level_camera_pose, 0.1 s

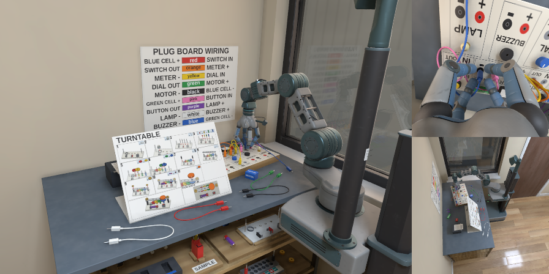R 221 539 1453, 0 100 0, -99 0 -11, 31, tips 0 -25 158, 25 0 158, 0 25 158, -23 0 157. Base. Camera 610, 1 33 94, 100 -2 0
R555635613500600500401500489031t500500500i500500500m500500500r500500500 B500500500

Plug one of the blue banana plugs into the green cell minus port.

R555635613500600500401500489024t500505500i495500500m500494500r502500501
